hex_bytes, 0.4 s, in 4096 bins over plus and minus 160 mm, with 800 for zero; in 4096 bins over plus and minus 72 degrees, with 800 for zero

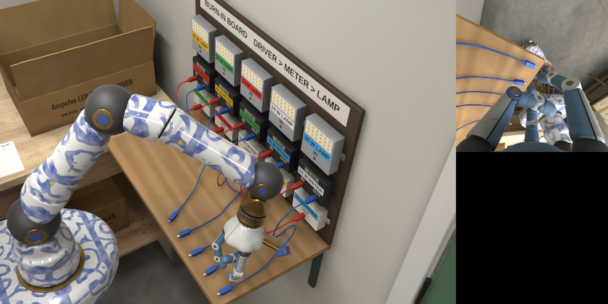R 25 970 660, -24 96 -15, -81 -28 -51, 29, tips 0 28 103, 17 10 146, -17 9 146. Base. Camera 1053, 1 68 73, 100 -2 0

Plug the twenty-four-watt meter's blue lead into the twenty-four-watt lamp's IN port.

806872949725804801CD8800800800800800800800800800800800800
